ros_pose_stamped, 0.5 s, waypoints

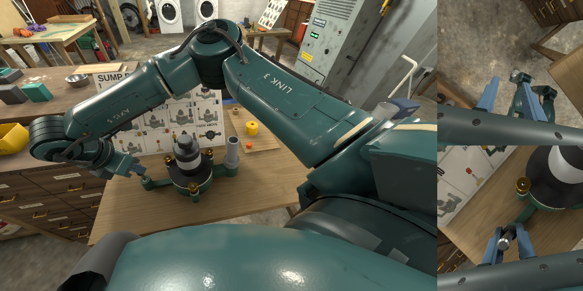R 446 21 108, 22 -34 -91, -82 -57 1, 21. L 339 391 265, 0 0 -100, 29 -96 0, 36. Base. Head -31 47. Camera 98 -41 486, 59 -35 -73, -51 -86 0
right_pose: {position: {x: 0.4456, y: 0.0210, z: 0.1076}, orientation: {x: 0.866, y: -0.455, z: 0.180, w: 0.100}}
right_gripper: {position: 0.0207}
left_pose: {position: {x: 0.3392, y: 0.3914, z: 0.2649}, orientation: {x: 0.989, y: 0.145, z: -0.002, w: 0.000}}
left_gripper: {position: 0.0361}
base: {forward: 0.0000, left: 0.0000, turn_left: 0.000}
head: {pan: -0.540, tilt: 0.817}

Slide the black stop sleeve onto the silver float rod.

right_pose: {position: {x: 0.4450, y: 0.0216, z: 0.0716}, orientation: {x: 0.865, y: -0.454, z: 0.188, w: 0.099}}
right_gripper: {position: 0.0000}
left_pose: {position: {x: 0.3392, y: 0.3914, z: 0.2649}, orientation: {x: 0.990, y: 0.143, z: -0.003, w: 0.000}}
base: {forward: 0.0000, left: 0.0001, turn_left: 0.000}
